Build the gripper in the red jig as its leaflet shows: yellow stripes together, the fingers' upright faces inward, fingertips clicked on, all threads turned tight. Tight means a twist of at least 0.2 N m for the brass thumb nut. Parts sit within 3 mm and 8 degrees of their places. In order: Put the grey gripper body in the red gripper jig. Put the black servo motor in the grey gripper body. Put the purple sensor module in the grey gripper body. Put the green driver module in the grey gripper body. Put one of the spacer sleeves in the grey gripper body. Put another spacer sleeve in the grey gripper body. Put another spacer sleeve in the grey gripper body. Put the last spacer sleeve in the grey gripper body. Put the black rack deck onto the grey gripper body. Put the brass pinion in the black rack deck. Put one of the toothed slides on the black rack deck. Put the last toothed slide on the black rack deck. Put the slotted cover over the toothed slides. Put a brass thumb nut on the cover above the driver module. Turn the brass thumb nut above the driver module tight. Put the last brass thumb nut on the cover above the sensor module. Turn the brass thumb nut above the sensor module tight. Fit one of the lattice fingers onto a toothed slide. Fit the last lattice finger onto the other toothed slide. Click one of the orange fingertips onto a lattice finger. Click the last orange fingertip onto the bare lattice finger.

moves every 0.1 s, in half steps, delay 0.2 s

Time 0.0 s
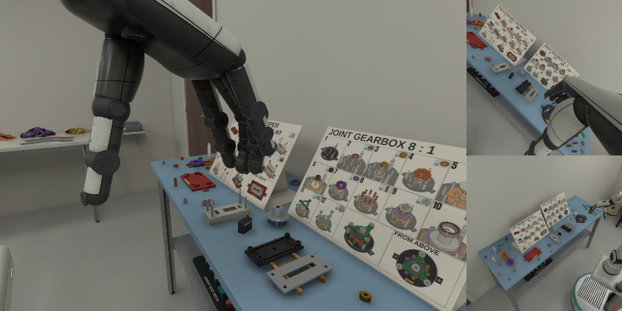C515 R484524316500600500579500562136t521485675i530648677m506649678r482650673l460647646e364455326

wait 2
Ri501500500m501500500r500485502l500497502
Ri503500500m502500500r501441491l502469509
Ri503500500m503500500r502417458l509424494
Rr503431425l510414454
Rr502469435l506447436
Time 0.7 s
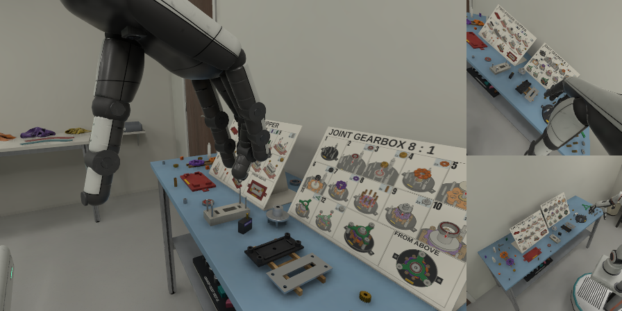C515 R484524316500600500579500562136t521485675i532648677m507649678r483606670l462625654e364455326

Rl501487452
Rr501500492l499502479
Rr501500497l501501493
Ri501500500l501500497 B501501500
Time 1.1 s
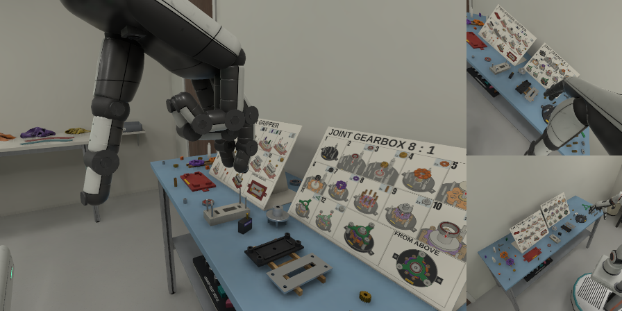C515 R484524316500600500579500562136t521484675i533648677m509649678r485557596l469555591e364455326

Rl501500498 B502505499
B504511498
B507517498
B509522497
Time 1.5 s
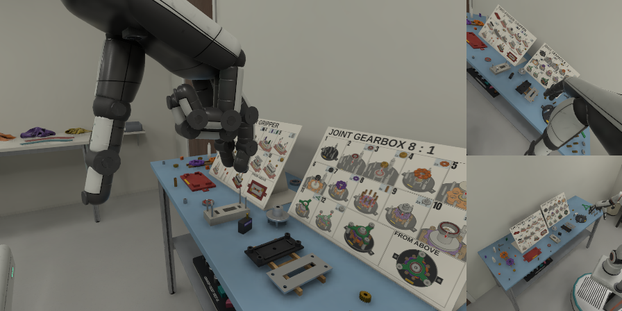C515 R484524317499600500579500562136t521484675i534648677m509649678r486557594l469555586e364455327

B511527496
B514531495
B516536494
B518541494
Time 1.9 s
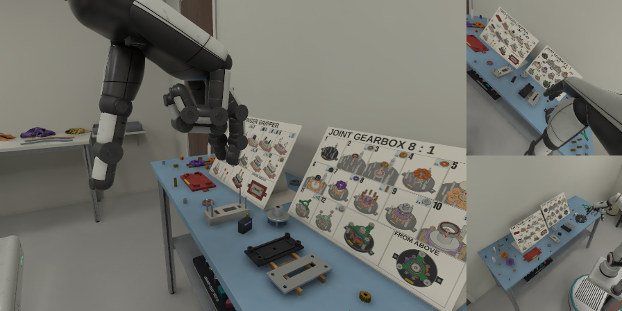C515 R481524328500600500579500561136t521484675i534648677m509649678r486557594l470555585e361455340

B519545493
R499498502 B521549492
B523553492
B523556492
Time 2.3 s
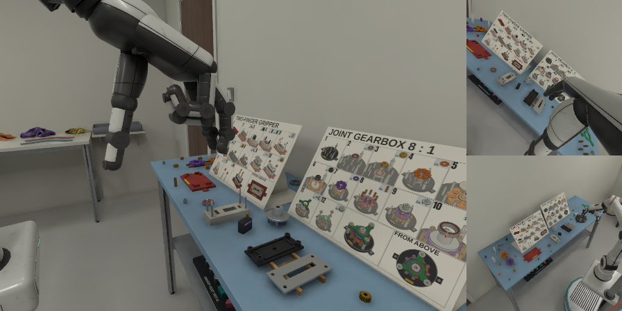C515 R476524346499600500581500559136t521484675i534648677m509649678r486557594l470555585e356455361

B525559491
B526561490
B528564490
B528565490
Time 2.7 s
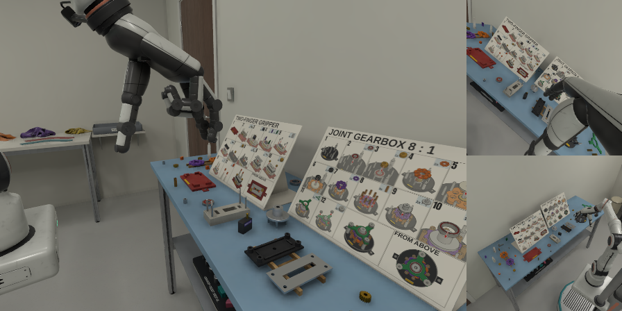C515 R469524370500600500582500557136t521484675i534648677m509649678r486557594l470555585e350455387

B529568490
B528567490
B529567490
B530569489
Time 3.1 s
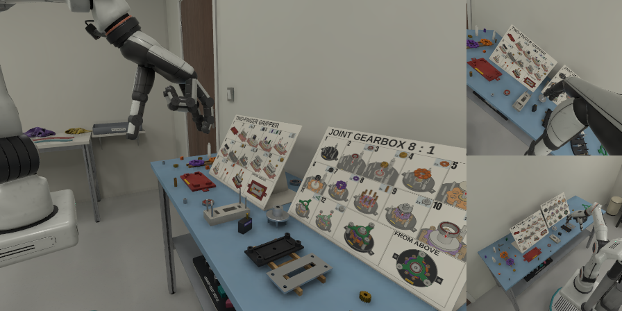C515 R463524394500600500584500555136t521484675i534648677m509649678r486557594l470555585e345455410

B529568489
B529567490
B528566490
B527563490
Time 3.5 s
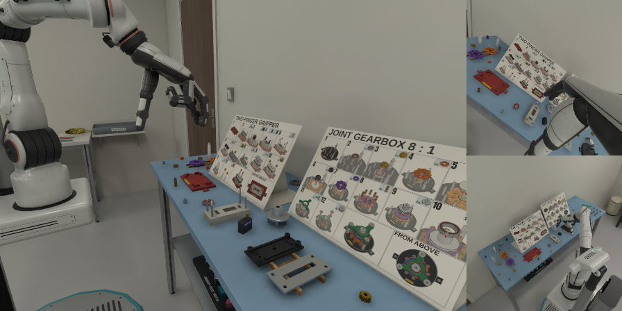C515 R457524424500600500586500552136t521484675i534648677m509649678r486557594l470555585e339455449

B526561490
B526559491
B524556492
B523553492
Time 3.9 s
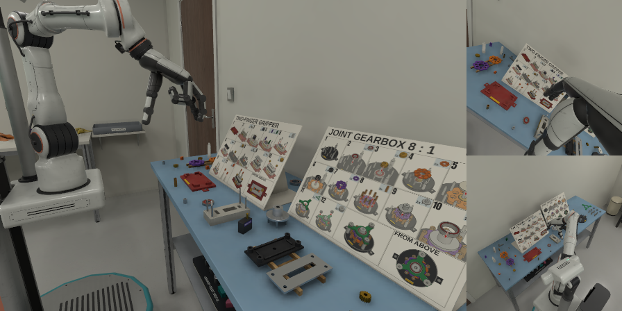C515 R453524446500600500587500549136t521484675i534648677m509649678r486557594l470555585e336455471

B521549492
B519545493
B517542494
B515536495
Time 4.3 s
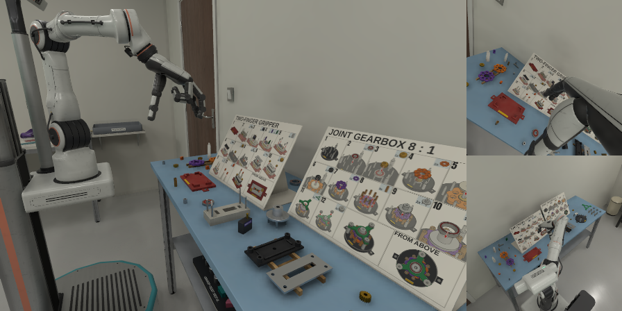C515 R450524468500600500588500547136t521484675i534648677m509649678r486557594l470555585e334455496

B513531495
B512526495
B509521497
B507516498
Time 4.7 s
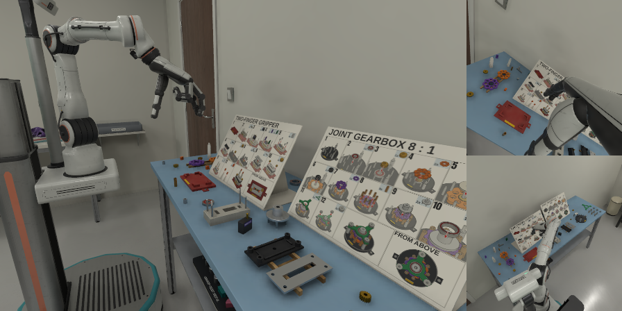C515 R448524484500600500589500546136t521484675i534648677m509649678r486557594l470555585e332455516

B505511498
B502506499
hold
hold
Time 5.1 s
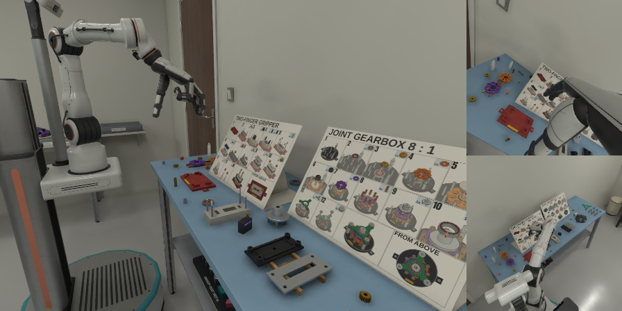C515 R448524488500600500589500545136t521484675i534648677m509649678r486557594l470555585e332455521

hold
hold
hold
R500504500
R500518500e500518500
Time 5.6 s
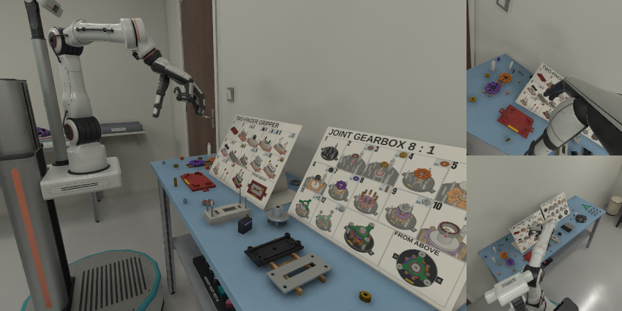C515 R447524488500600500589500545136t521484675i534648677m509649678r486557594l470555585e331455522

R498536501e500536500
R498548501e500544500
R500550500e500542500
R500544500e500540500
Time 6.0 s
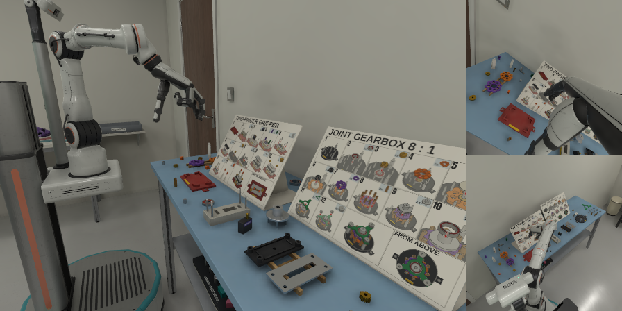C515 R447531488500600500589500545136t521484675i534648677m509649678r486557594l470555585e332461522

R498534501e498540501
R498520501e498536501
hold
hold
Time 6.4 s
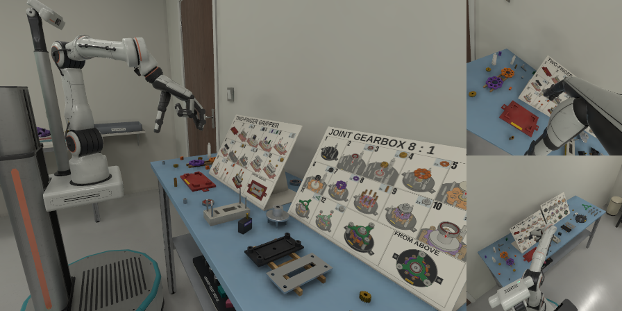C515 R447539488500600500589500545136t521484675i534648677m509649678r486557594l470555585e331470522

hold
hold
hold
hold
hold
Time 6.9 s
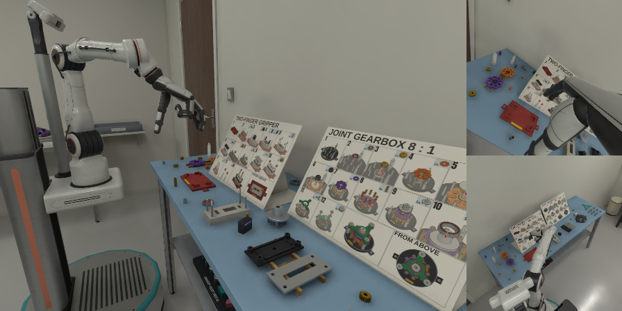C515 R447539488500600500589500545136t521484675i534648677m509649678r486557594l470555585e331470522

hold
R507502490498508501500t500505501i500492501m500494500
R518504476498518501500t500511501i500486501m500489500
R532508458496530501500t500511501i500487500m500488500
R542510442494542502500t500512500i500489500m500488500
R551512429494550502500t500512500i500488500m500488500
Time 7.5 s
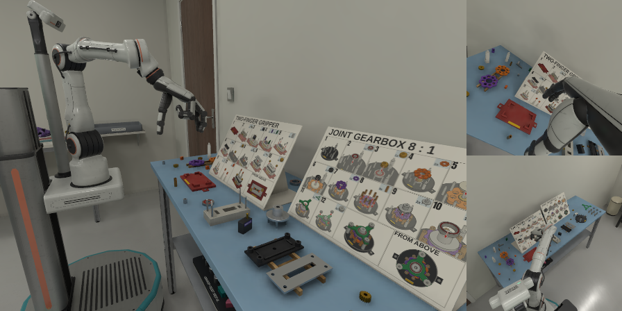C515 R450539485499600499593501537124t522493677i534636678m509641678r486557594l470555585e332470521

R555512422492552500500t500512500i500487500m500488500
R556512420490554501500t500513500i500488500m500488500
R556512420490552501500t500512500i500488500m500488500
R558520419490554501500t500511500i500495500m500488500
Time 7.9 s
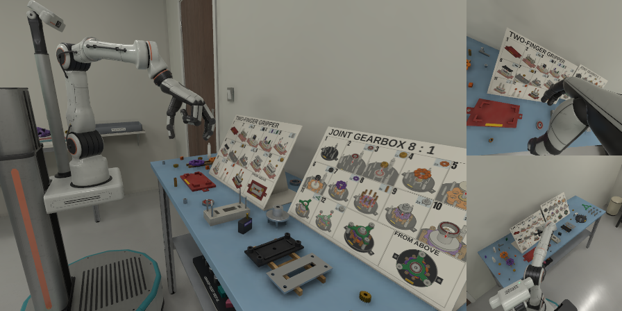C515 R461542469495600497600505501094t522507677i534621678m509625678r486557594l470555585e340470517

R557530421490552501500t500510500i500495500m500495500
R555538422489552499500t500503500i500496500m500495500
R551544425489552499500t500503500m500496500
R550552427487554499500i500499500m500498500l501500499
